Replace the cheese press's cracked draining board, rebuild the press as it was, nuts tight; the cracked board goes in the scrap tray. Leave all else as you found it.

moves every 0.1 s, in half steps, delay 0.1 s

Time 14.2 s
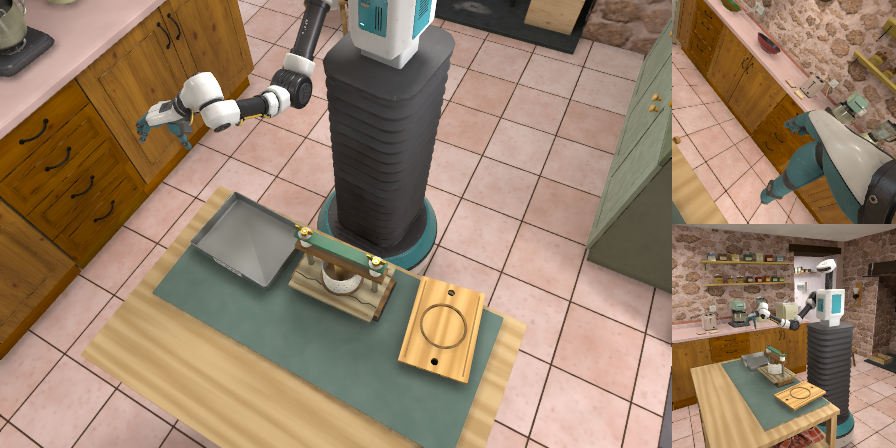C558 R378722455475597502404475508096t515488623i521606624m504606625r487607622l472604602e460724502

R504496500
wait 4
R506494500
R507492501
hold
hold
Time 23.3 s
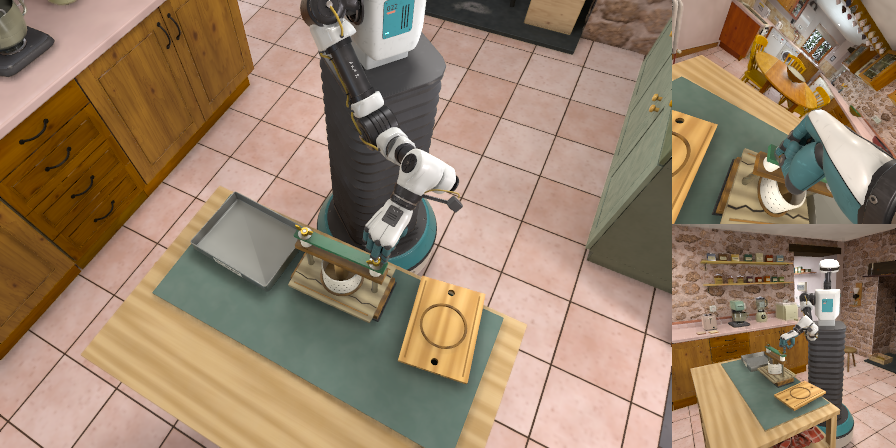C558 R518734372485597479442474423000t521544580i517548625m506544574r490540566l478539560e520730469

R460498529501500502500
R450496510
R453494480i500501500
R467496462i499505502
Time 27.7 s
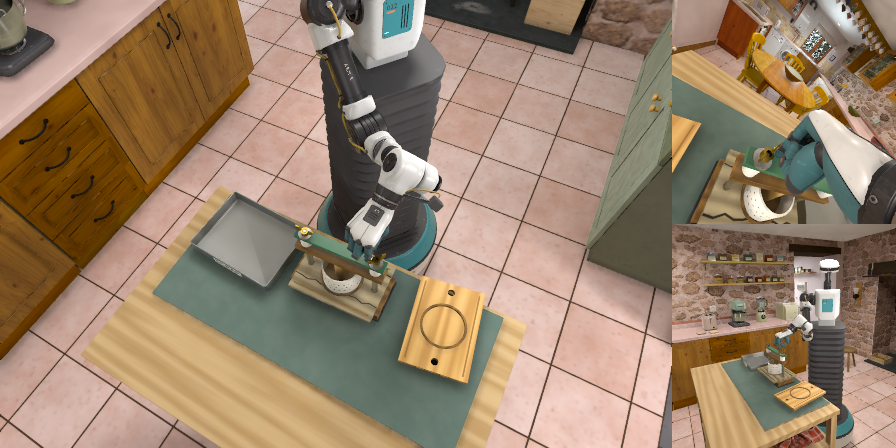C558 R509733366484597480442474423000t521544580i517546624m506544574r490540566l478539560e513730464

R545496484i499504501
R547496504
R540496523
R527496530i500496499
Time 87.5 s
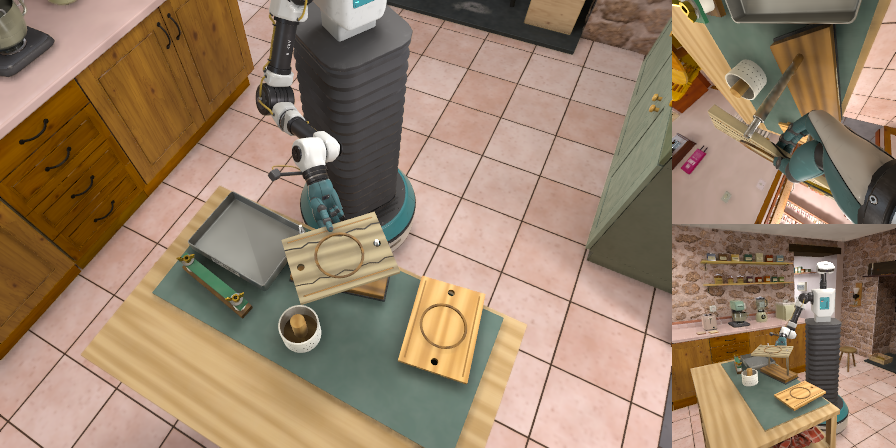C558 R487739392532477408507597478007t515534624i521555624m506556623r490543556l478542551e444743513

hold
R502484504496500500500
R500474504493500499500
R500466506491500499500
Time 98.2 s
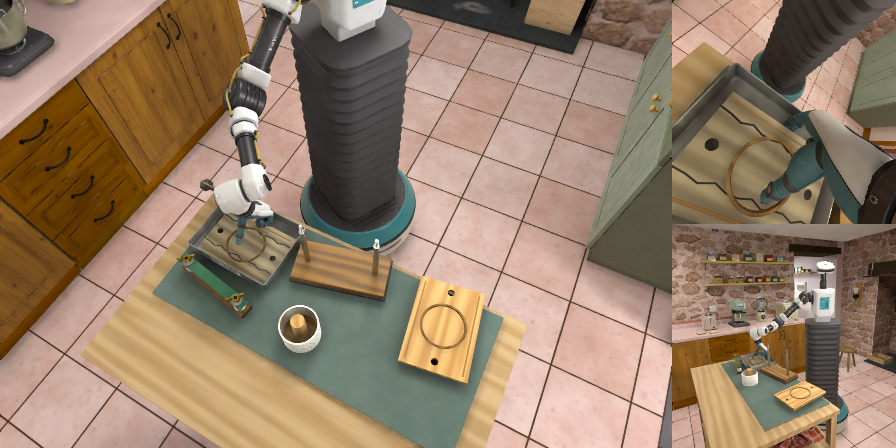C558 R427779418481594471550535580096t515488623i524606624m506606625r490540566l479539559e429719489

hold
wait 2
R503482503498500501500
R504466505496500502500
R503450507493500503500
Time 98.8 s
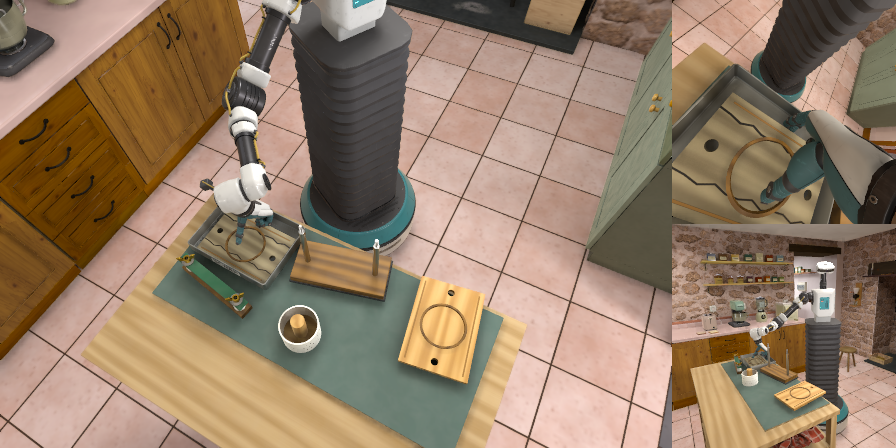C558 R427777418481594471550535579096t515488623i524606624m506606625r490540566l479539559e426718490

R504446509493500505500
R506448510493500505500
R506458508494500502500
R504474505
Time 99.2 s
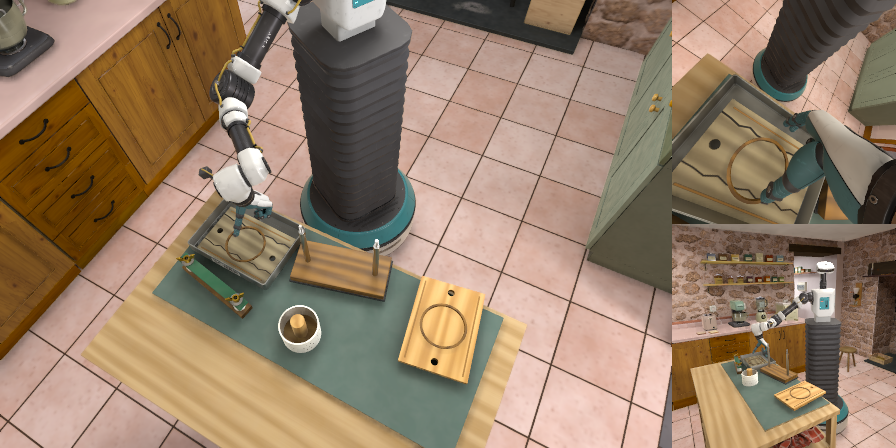C558 R428768420478591466548540578096t515488623i524606624m506606625r490540566l479539559e418713493

hold
R503496501
hold
hold
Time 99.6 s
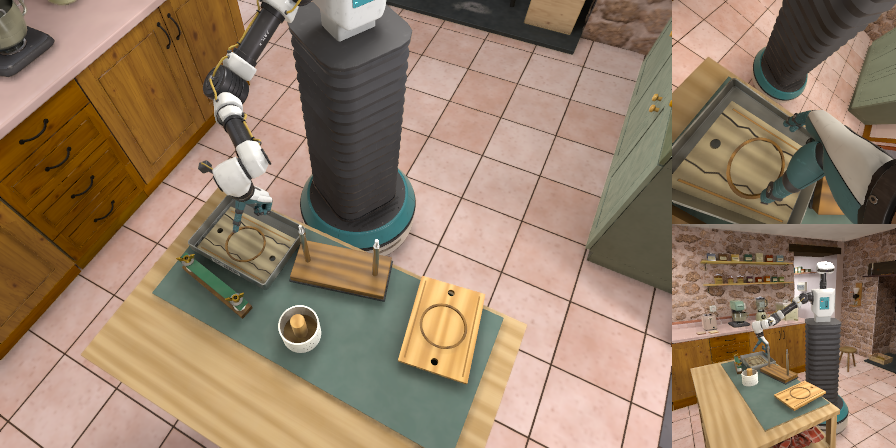C558 R428766420478591466549541577096t515488623i524606624m506606625r490540566l479539559e417712493

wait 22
R522486502497498503500t500516502i500484502m500490500
R546474501493496505500t500517502i500483502m500488500
R573466498487492505500t500514501i500486501m500489500
R587466497483492505500t500510500i500490500m500488500
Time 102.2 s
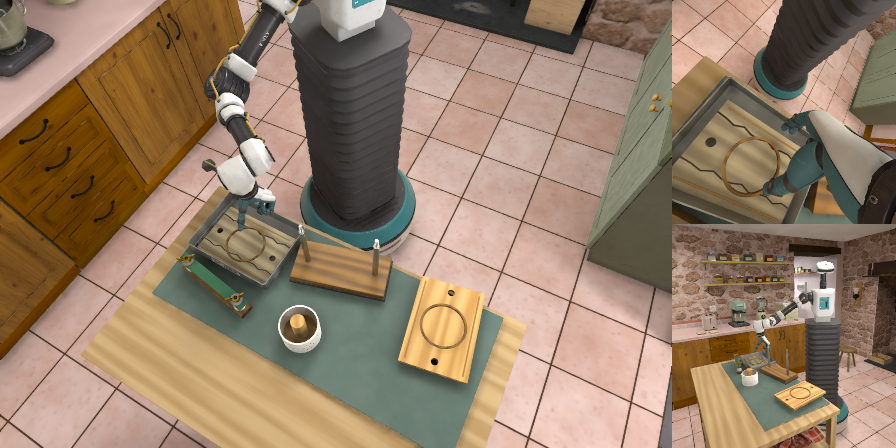C558 R436763419477589461545545577073t515504625i524590626m506595625r490540566l479539559e419714493

R596472493478492505500t500510500i500490500m500488500
R597480488476492504500t500511500i500490500m500488500
R596490482475494502500t500503500i500496500m500495500
R597496478473496502500t500502500i500497500m500495500
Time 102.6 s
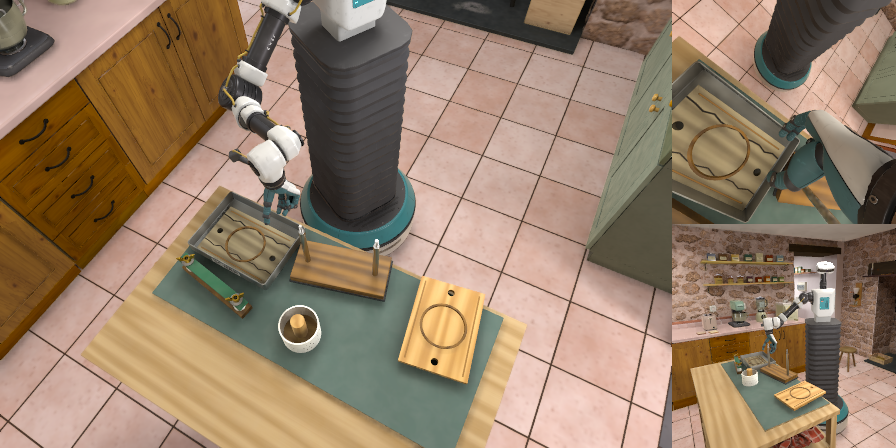C558 R454759416477581446540558571051t515514625i524579626m506581626r490540566l479539559e431725493

R597504473473496502500t500498500m500499500
R596508471476496504500t500508499i499494499m500495499l500500499
R595516474478496505500t500503500i500499500m500498500l501500500
R594520476481496506500t501511498i500495499m500493499r500500499l500500499
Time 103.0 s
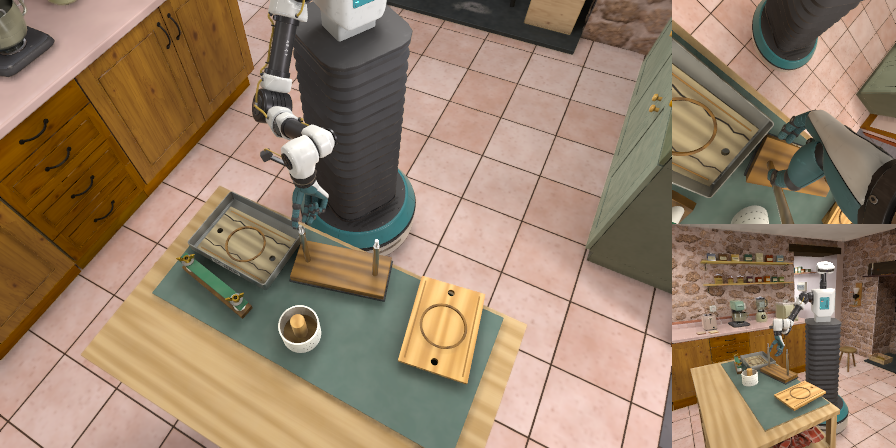C558 R471760411478572435538568562044t515517625i523575625m506578625r490540566l478539559e455735494

R593526479482494509500t500498500i500502500m500500501r500500501l500500501
R592528482484490513500m500501500
R591530484485488515500
R592532486486484514500
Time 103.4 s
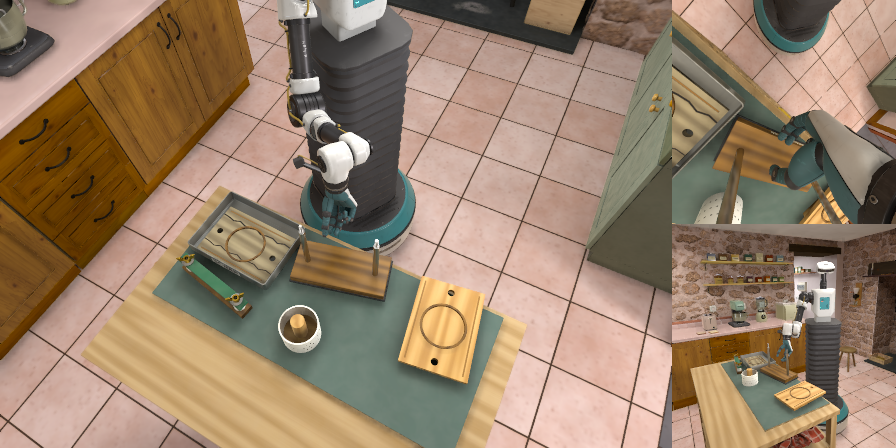C558 R489765406477563426530577556044t515517624i523576625m506577625r490540566l478539560e477738497

R591536489487482516500i500501500
R588536492487480516500
R576532497490480513500
R558524500493482509500
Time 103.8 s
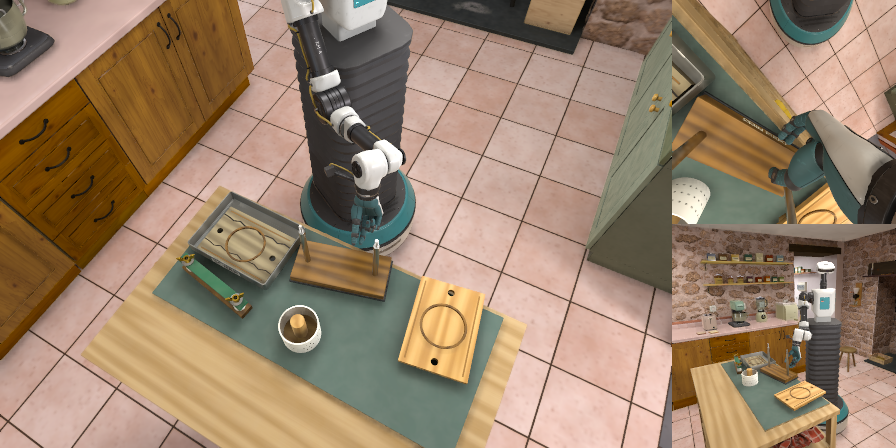C558 R507772403480554418515584552046t515516624i523577625m506577625r490540566l478539560e493737501

R532512500
R512502502496496502500
hold
hold
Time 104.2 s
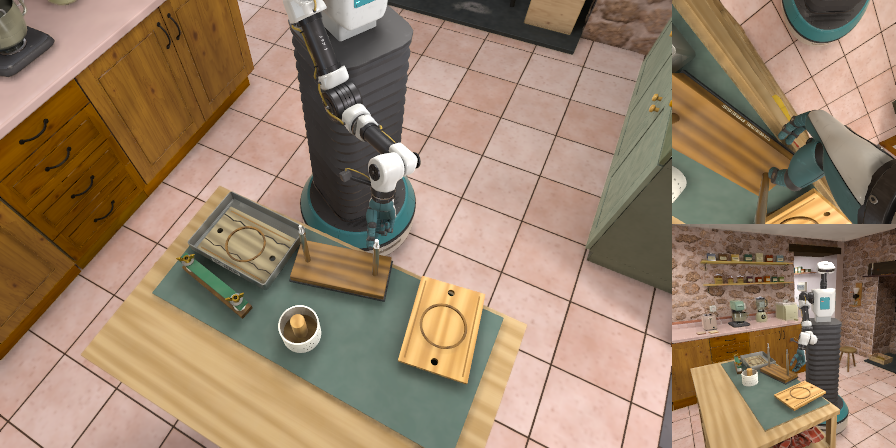C558 R513775402484551416509586550046t515516624i523577625m506577625r490540566l478539560e495736502

hold
R498500494
R496504484
R493506477500502500500
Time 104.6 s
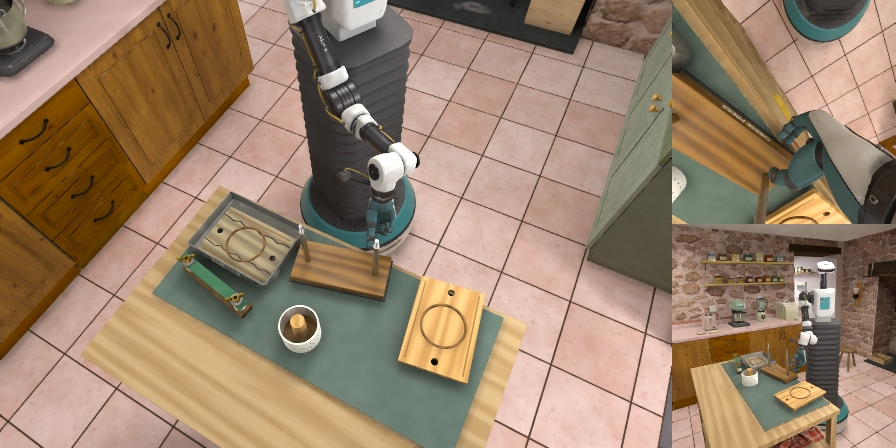C558 R512776401484551416509586550046t515516624i523577625m506577625r490540566l478539560e495736501

R493506477
R497502477
R503498481
R504496479
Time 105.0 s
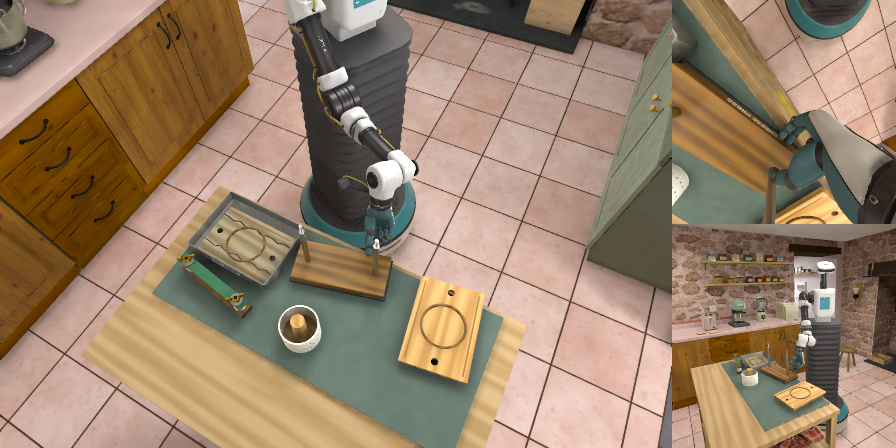C558 R512777397483552416509585551047t515516624i524578625m507578625r490540566l478539560e495733497

R506494472
R505496465i500498500m499498501
R506496461i500496500m499497501
R506498461m499495501
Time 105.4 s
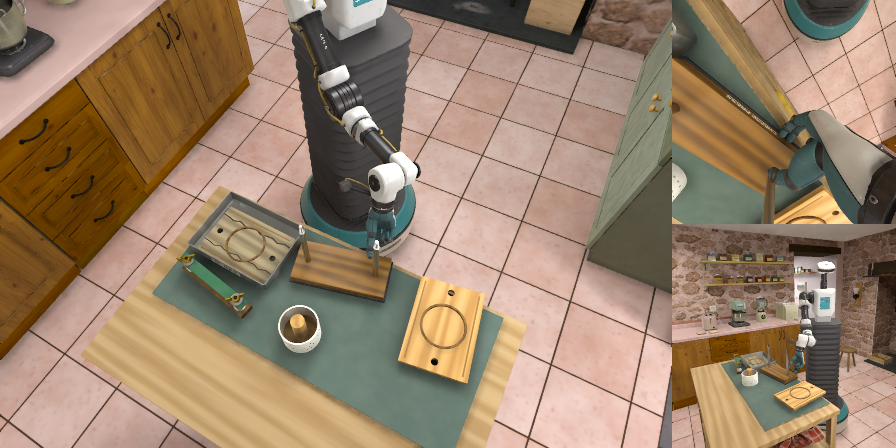C558 R513777394483553417510585552049t515516624i524581625m507580625r490540566l478539560e497729493

R503496460i499494500
R503496460m499495500
R504496462i499493500m499495500
R504496464m499495500
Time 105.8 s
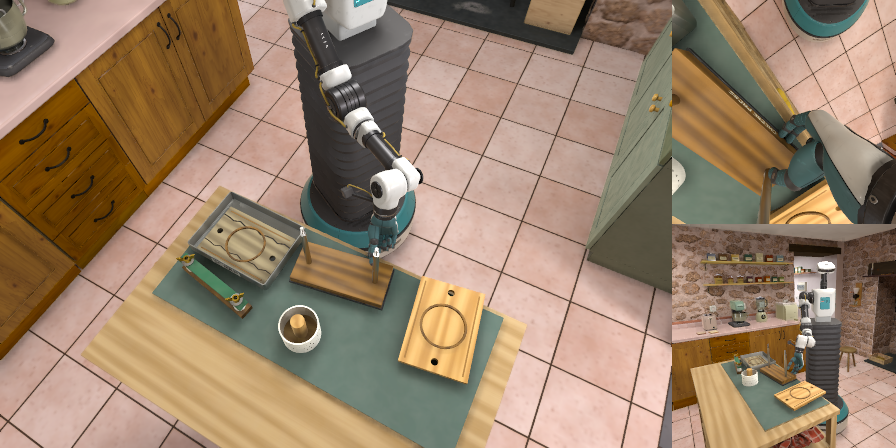C558 R514777390483554417510584553049t515516624i525581625m506579626r490540566l478539560e499724488

R503494466i498492500m500495500
R501496471i498491500
Ri498490500m500495499
Ri498490500
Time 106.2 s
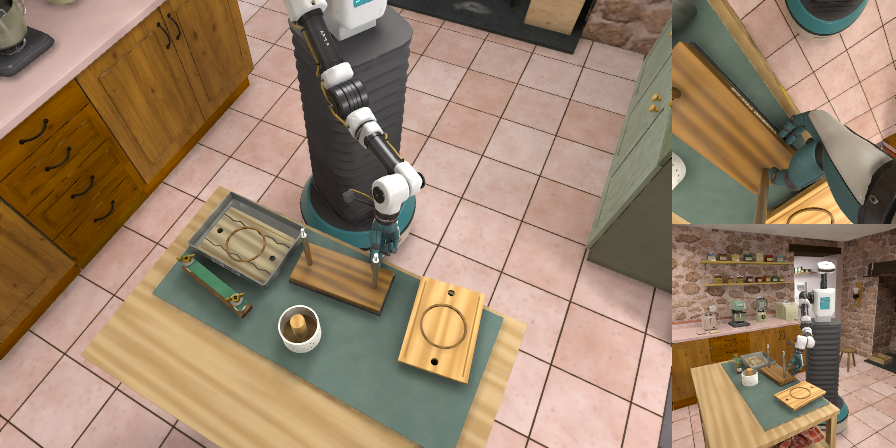C558 R514777387483554417510584553048t515516624i525580626m506577626r490540566l478539560e500721485

Ri497490499
Ri497489499
R501490491m500498499
R503484503i498489499
R505470517
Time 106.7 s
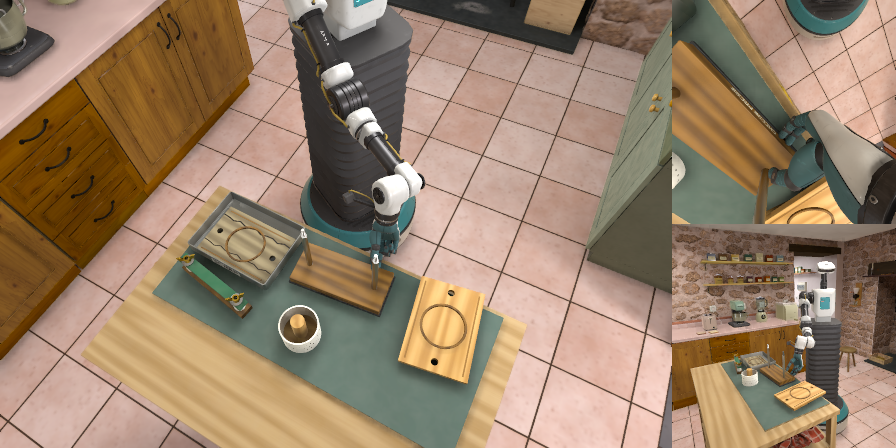C558 R515777387483553417510585552045t515516625i522578626m506575625r490540566l478539560e500722487

R507456532i500489498m501501500
R508448540i501494499m501503501
R507454538i501505501
R504468526i501508501m500502500
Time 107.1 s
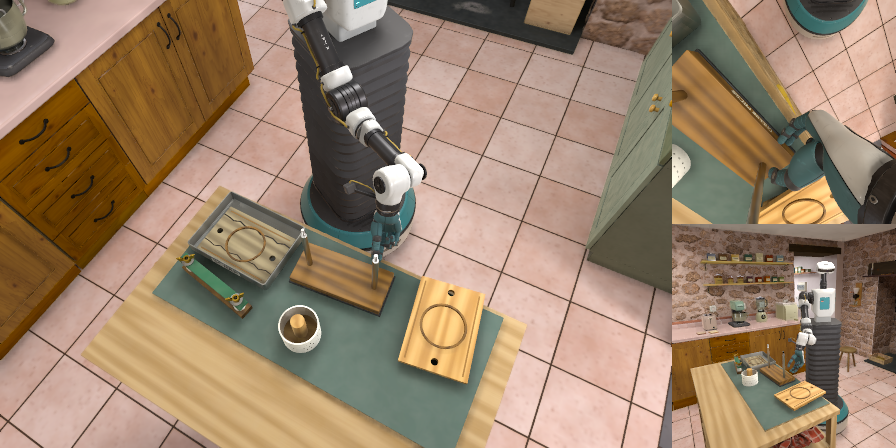C558 R516769393484552416510586551042t515516625i523569625m507577626r490540566l478539560e499728493

R503484512i501508501
Ri501504500
R501496502
hold
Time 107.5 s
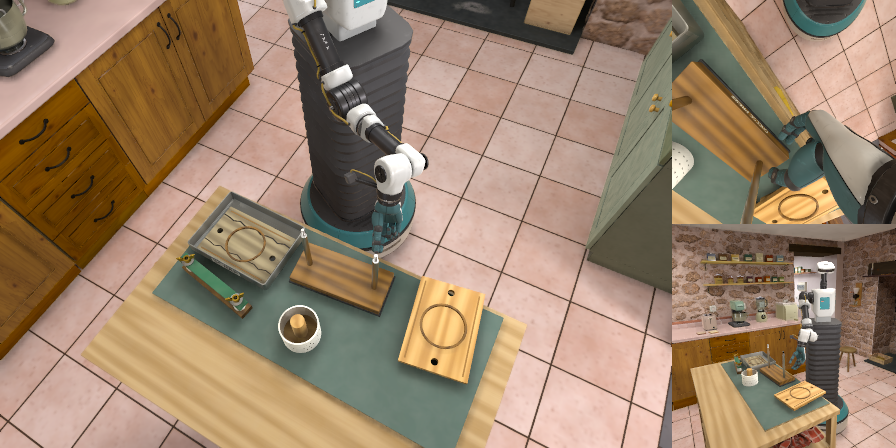C558 R516767394483551416510586550046t515516625i524577625m507577625r490540566l478539560e499729494

hold
B503499504
B509498512
B516496521
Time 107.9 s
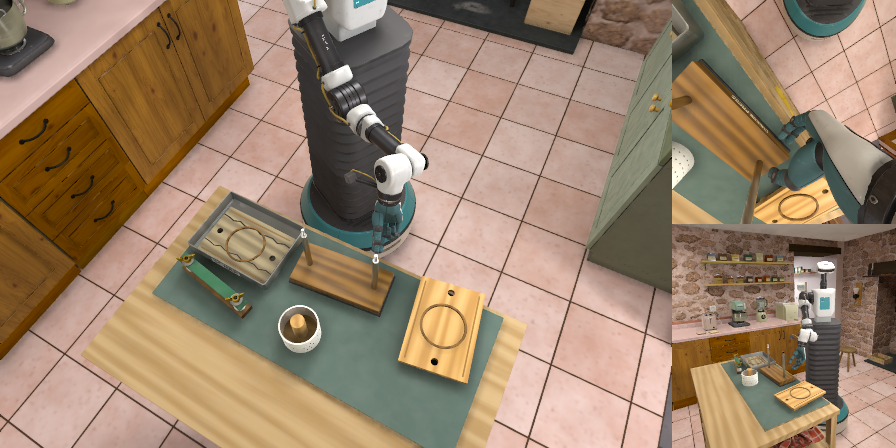C558 R517767394484551416509586550046t515516624i524577625m507577625r490540566l478539560e501729492

B523494529
B529493537
B534492544
B538491549
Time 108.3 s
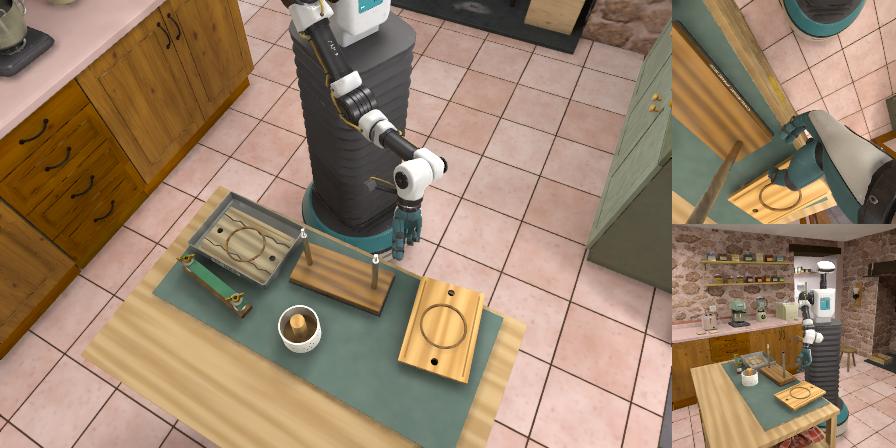C558 R541767384494551414504586551046t515516624i524577625m507577625r490540566l478539560e512729481

B542490554
B545490559
B546490561
B547489561
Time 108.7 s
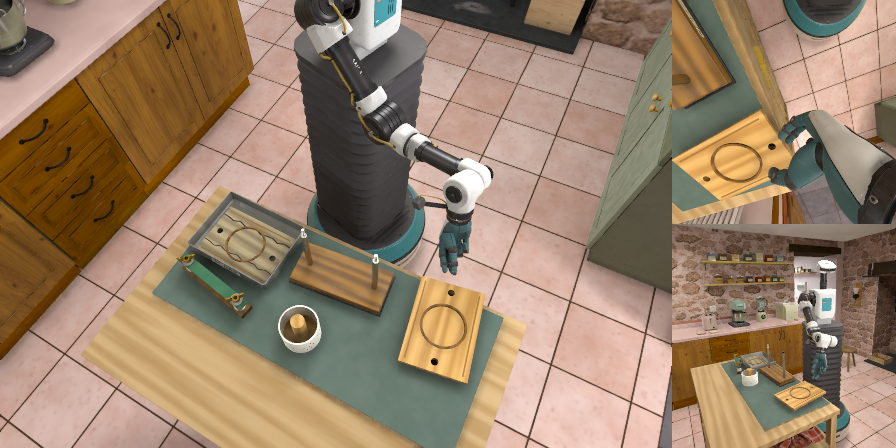C558 R577767374508551415495586551046t515516624i524577625m507577625r490540566l478539560e533729465

B548489562
B547490561
B545490559
B542490554
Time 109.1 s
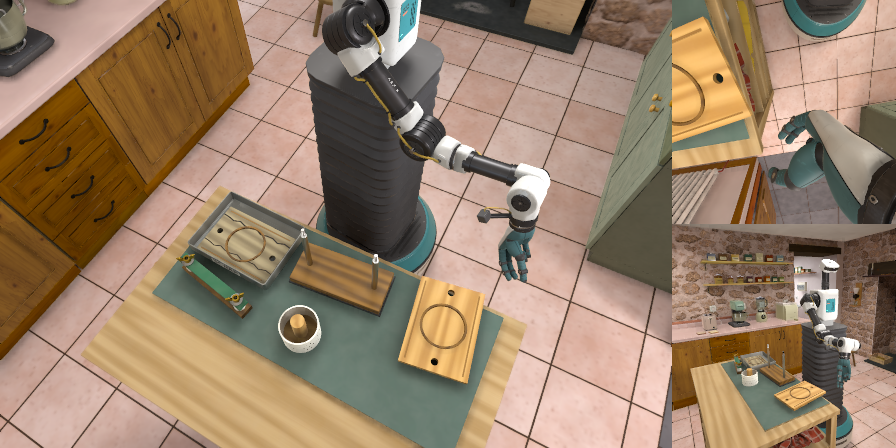C558 R618767371523551417486586549046t515516624i524577625m507577625r490540566l478539560e558729453

B539491549
B534492543
B527493536
B521495529
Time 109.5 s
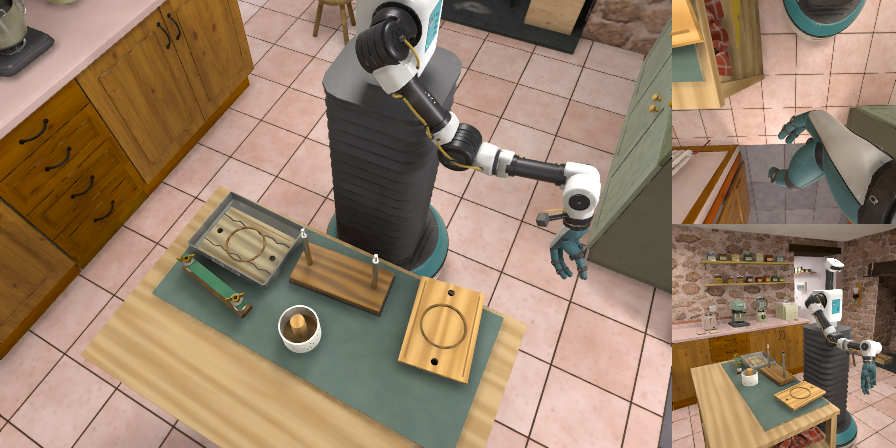C558 R645767373533551421480586547046t515516624i524577625m507577625r490540566l478539560e577729446

B515496521
B510498512
hold
hold
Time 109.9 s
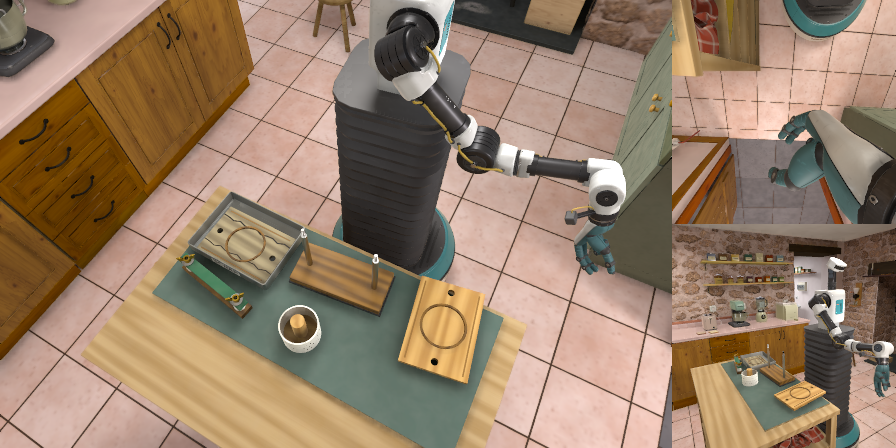C558 R657767375537551423477586546046t515516624i524577625m507577625r490540566l478539560e584729445

hold
hold
hold
hold
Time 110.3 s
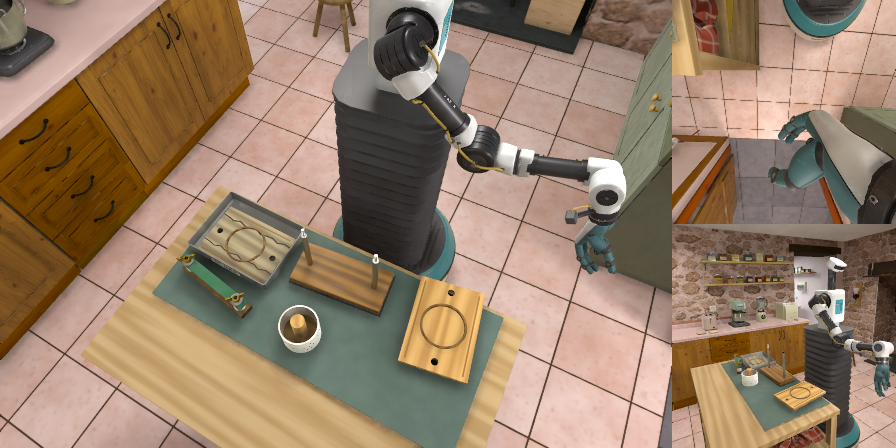C558 R656767375537551422478586546046t515516624i524577625m507577625r490540566l478539560e584729445

hold
hold
hold
R480500489503512497500
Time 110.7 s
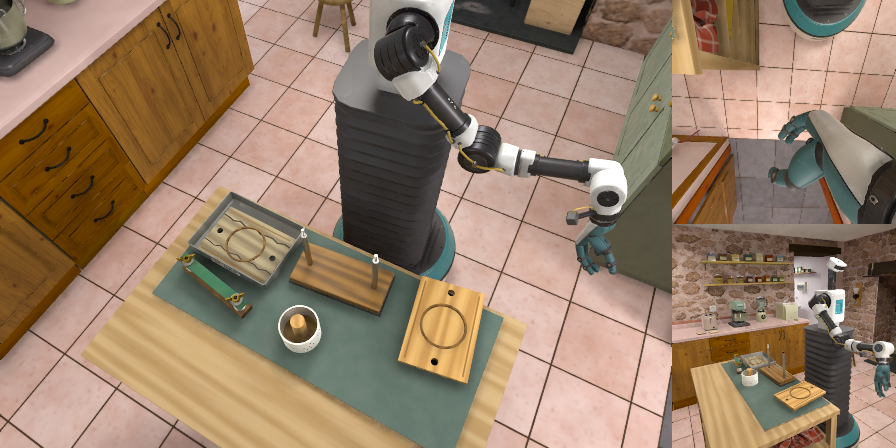C558 R657767375537551422478586546046t515516624i524577625m507577625r490540566l478539560e584729445

R460508471508524492500
R433514452514540486500
R418518443517552482500
R405518437518560482500
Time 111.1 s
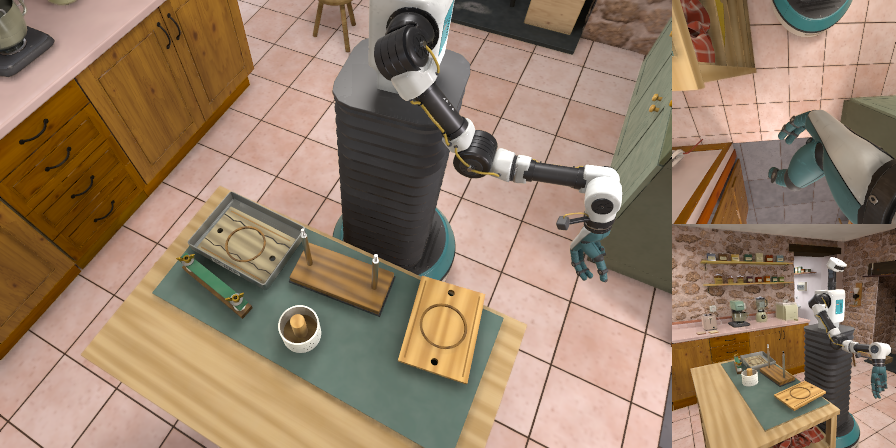C558 R647770368525554420493584554046t515516624i524577625m507577625r490540566l478539560e577732438

R401516439518560482500
R398514442518562482500
R400512446518562482500
R401508450518564482500
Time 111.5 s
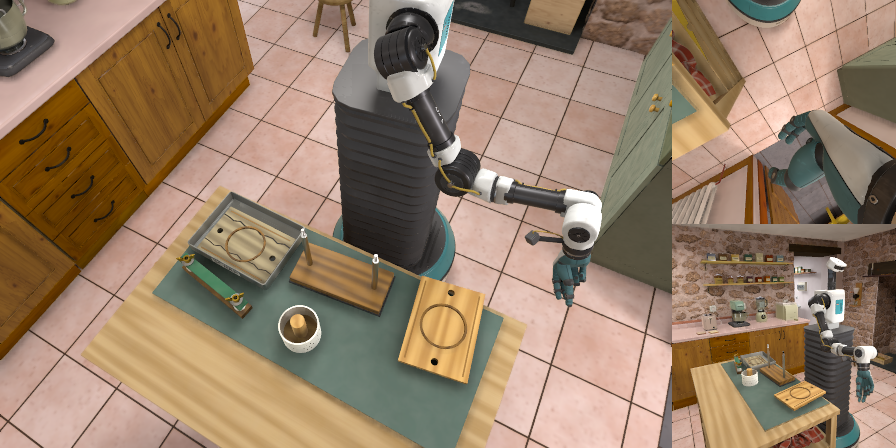C558 R627774356499563422528575560046t515516624i524577625m507577625r490540566l478539560e563734426

R403506453518564482500
R405502459518564482500
R407500463519566483500
R412496469519564483500
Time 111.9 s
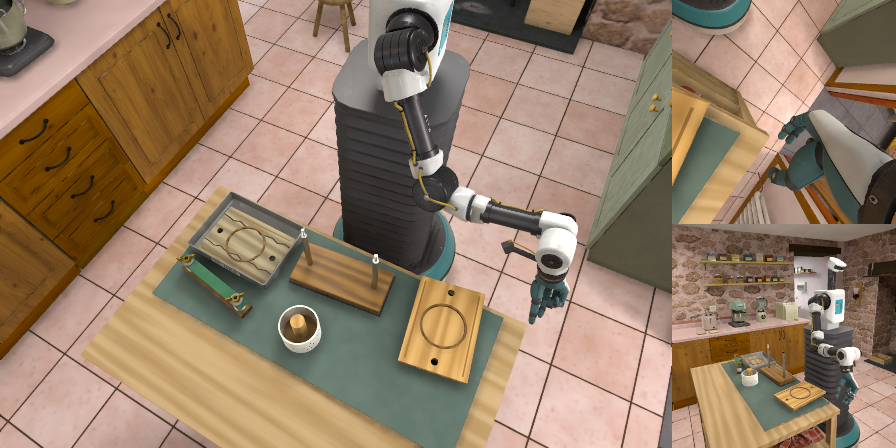C558 R607776347476574437561562549046t515516624i524577625m507577625r490540566l478539560e547732414

R418494473519564483500
R422490478520564485500
R424488479521566487500
R432486482521566487500
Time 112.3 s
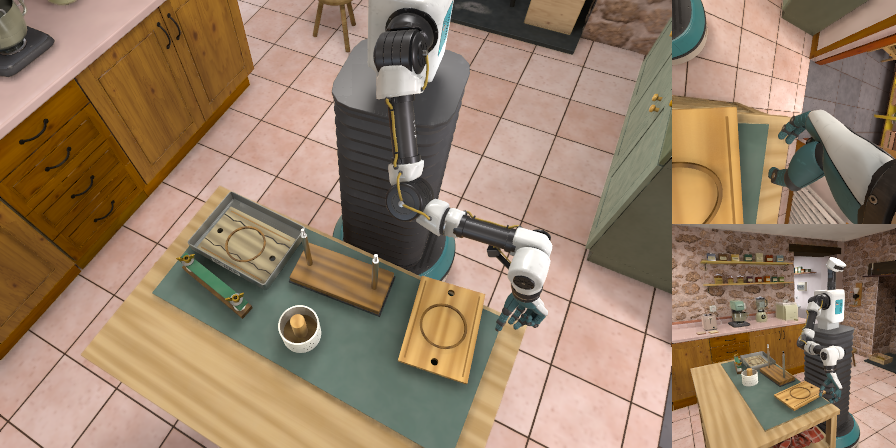C558 R590776342461584461583550525046t515516624i524577625m507577625r490540566l478539560e531726405

R436486485521566489500
R443484487521566489500
R448484489520564490500
R454484489518562491500
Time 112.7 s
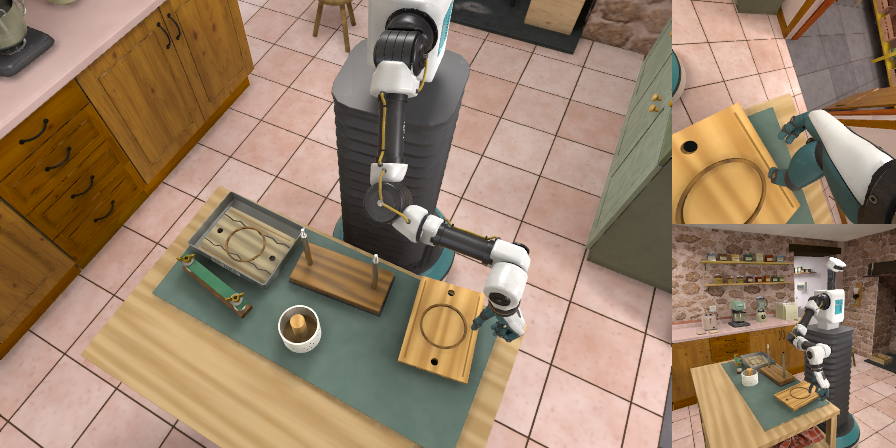C558 R578774340458590492591542492046t515516624i524577625m507577625r490540566l478539560e518716398

R462484492516554491500
R478488494511534495500
R493494499506514498500
hold
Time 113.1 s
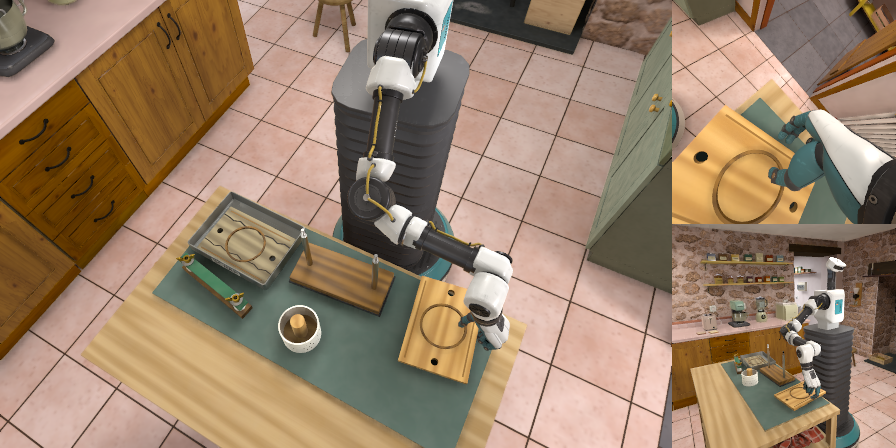C558 R572772339463592514586539468046t515516624i524577625m507577625r490540566l478539560e513710395

hold
R500496504
hold
hold
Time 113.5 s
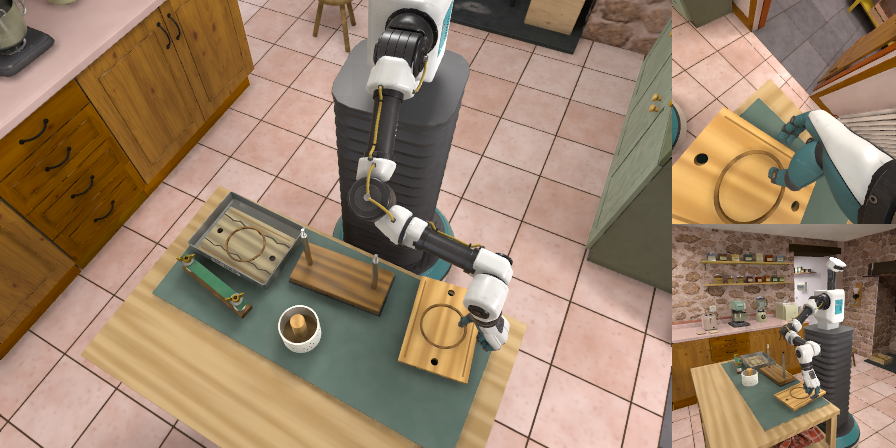C558 R572772339463592514586540468046t515516624i524577625m507577625r490540566l478539560e512710395

R501512502
R501528502498498501500
R502538504
R503536501
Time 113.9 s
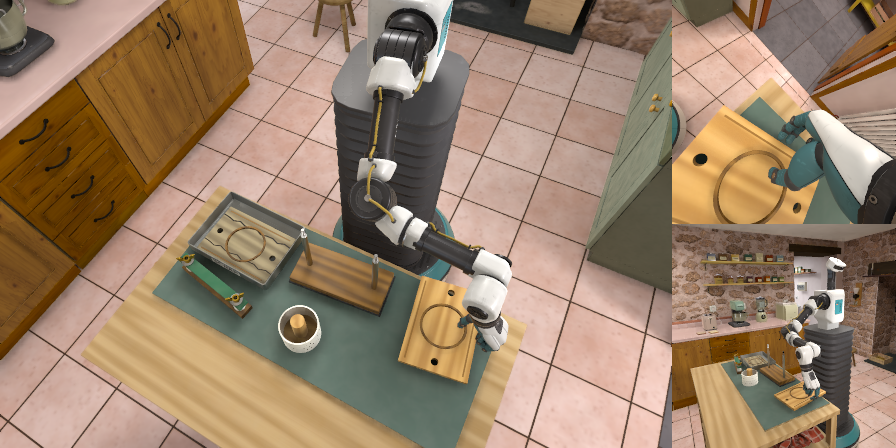C558 R572776339463592513586540469046t515516624i524577625m507577625r490540566l478539560e515714397

R503530501
R501522502
R499510503
hold
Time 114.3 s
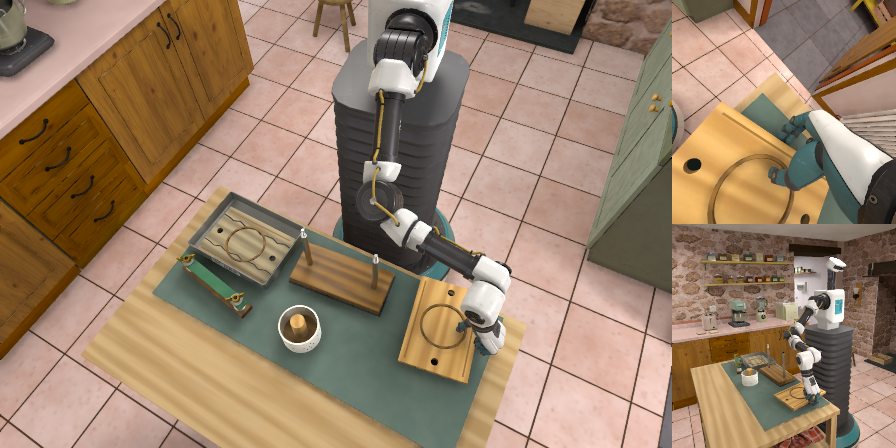C558 R572782339463592513586540469046t515516624i524577625m507577625r490540566l478539560e518717399

hold
R501498502502500506500t500506500i500495500m500495500
R503500501505500513500
R503500501506500515500i500495500m500495500
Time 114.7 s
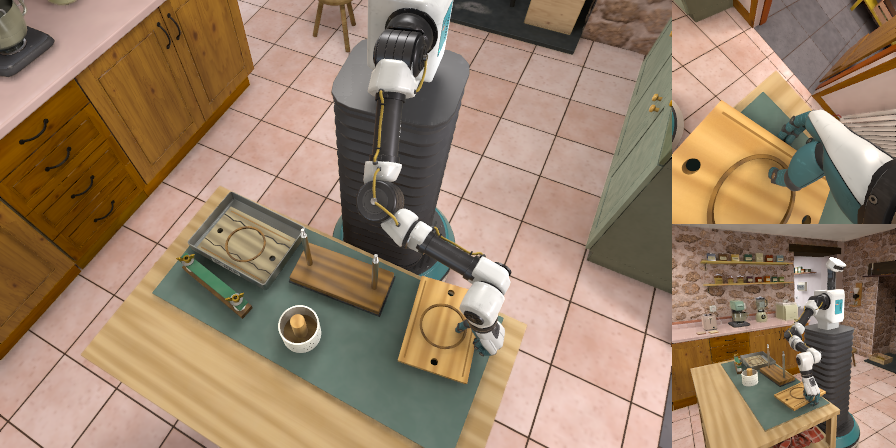C558 R572782339459590515585543469040t515518625i524573625m507574625r490540566l478539560e521718399

R503500503504500516500t500505500i500495500m500495500
R503500501504500516500t500505500i500495500m500495500
R503500503504500516500t500505500i499500500m500495500
Rt500503500i500502500m500495500
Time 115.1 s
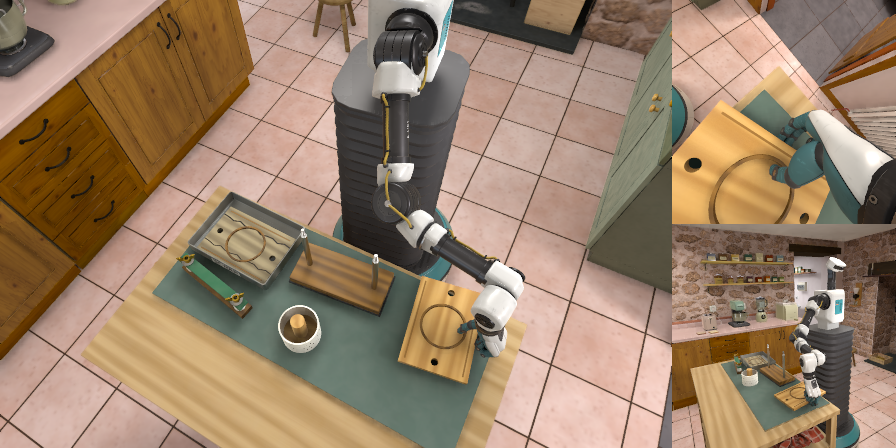C558 R573783339450585518580553471032t515521625i524569625m507568625r490540566l478539560e531720400

Rt500504499i500498500m500499500r500500499
Rt501508498i500496500m500499499r500500498l500500498
Rt501512497i500494499m500497498r500500497l501500497
Rm499496498r500500497
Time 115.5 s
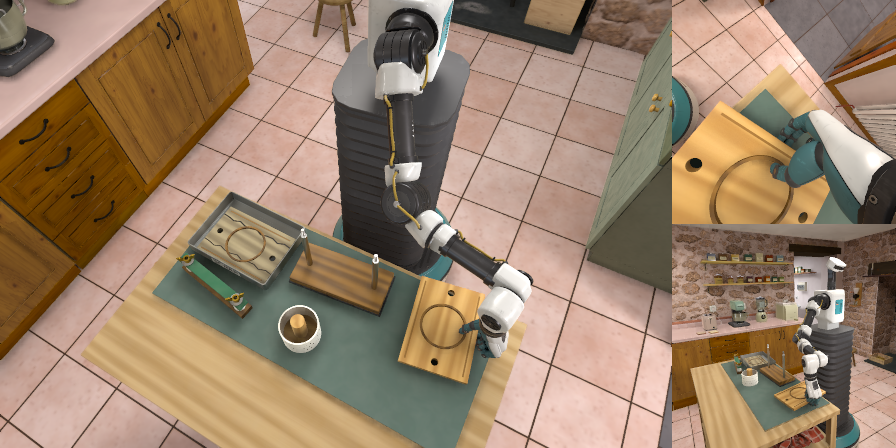C558 R573783339449584518579554471028t515524624i524567625m507567625r490540565l479539558e533721400

R505498511500490500500t501513497i499493498m499494498r500500497l501501497
R516498524500474500500t501514497r500500497
R527498539500460500500t501515497i499492498m500494498r500500497l500500498
R532496545501452497500r500500497l500500498
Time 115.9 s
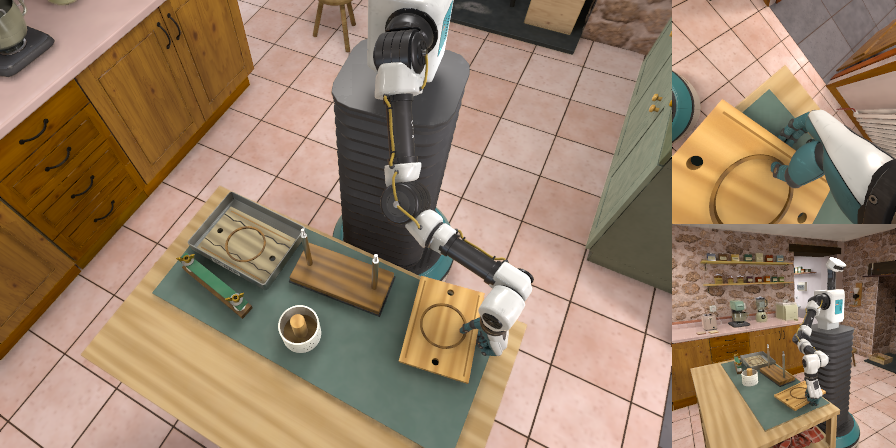C558 R575783342446583511582555483027t515524624i523567625m506566625r491540561l479540555e533723402

R529496549501450497500l500500498
R523498551499448498500r500501497l500501498
R515498552499450498500
R507498553501450497500
